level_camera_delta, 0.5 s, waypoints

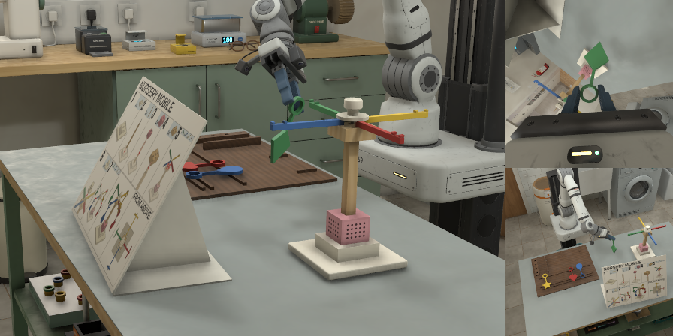R 81 315 1578, 19 65 -73, 49 58 65, 34. Base. Camera 1338, 0 27 96, 100 -1 0

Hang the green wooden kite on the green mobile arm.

R509482442505536464490 B500500500
